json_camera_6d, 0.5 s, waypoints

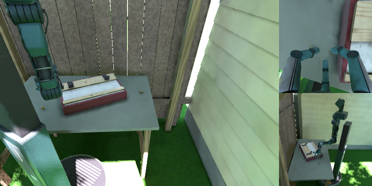R -643 7 1140, -13 71 69, 99 12 6, 39, tips 0 -28 152, 24 14 152, -24 14 152. Base. Camera 819, 5 -80 -59
{"arm": {"position": [-0.643, 0.007, 1.140], "rotation": [0.041, -0.696, 0.717, 0.991, 0.119, 0.060], "gripper": 0.039, "thumb": [0.000, -0.028, 0.152], "index": [0.024, 0.014, 0.152], "middle": [-0.024, 0.014, 0.152]}, "base": [0.000, 0.000, 0.000]}

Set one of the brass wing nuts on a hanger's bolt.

{"arm": {"position": [-0.687, 0.060, 1.128], "rotation": [-0.015, -0.597, 0.802, 0.998, 0.034, 0.043], "gripper": 0.035, "thumb": [0.000, -0.026, 0.153], "index": [0.023, 0.013, 0.153], "middle": [-0.023, 0.013, 0.153]}, "base": [0.000, 0.000, 0.000]}
